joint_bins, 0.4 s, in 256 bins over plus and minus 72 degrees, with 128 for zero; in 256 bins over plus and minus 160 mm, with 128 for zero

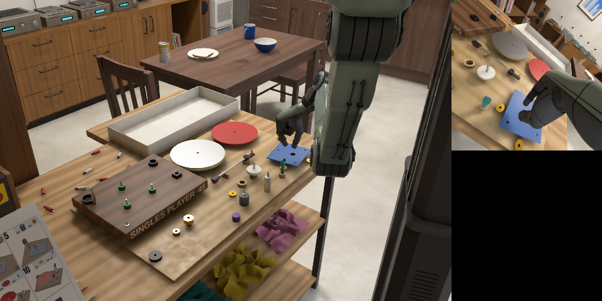R joints 79 18 89 27 -91 -57, 278 -501 99, -9 3 -100, 95 -30 -9, 5, tips 20 39 149, 21 74 150, 8 53 90, -13 49 80. Torso joints 734. Base. Camera 56 831 869, 28 -81 -52, -94 -33 0

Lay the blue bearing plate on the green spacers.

136 136 110 132 128 107 61 128 120 128 127 136 128 128 128 128 128 128 128 128 128 128 128
